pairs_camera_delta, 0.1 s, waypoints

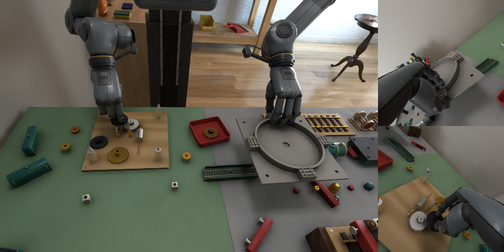R -210 -32 623, -9 70 71, 25 71 -66, 0, tips 16 35 123, 25 60 125, 6 44 64, -13 42 56. L 236 -25 596, -5 85 52, -12 -52 85, 20, tips 16 -25 123, 25 -62 124, 6 -61 124, -14 -67 121. Base. Camera 510, 9 -70 -71

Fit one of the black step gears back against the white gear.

R: position x=-2 y=+7 z=+9 grip=-1 thumb thumb_x=+4 thumb_y=+10 thumb_z=-3 index index_x=-1 index_y=-10 index_z=-3 middle middle_x=+0 middle_y=+0 middle_z=+0 ring ring_x=+0 ring_y=+0 ring_z=+0 | L: position x=+0 y=-2 z=-1 rotation rx=-0.6 ry=+0.2 rz=-0.3 grip=-15 thumb thumb_x=+5 thumb_y=-38 thumb_z=-15 index index_x=-2 index_y=+24 index_z=-11 middle middle_x=+0 middle_y=+14 middle_z=-7 ring ring_x=+1 ring_y=+7 ring_z=-2 | base forward=+0 left=+0 turn_left=+0.0
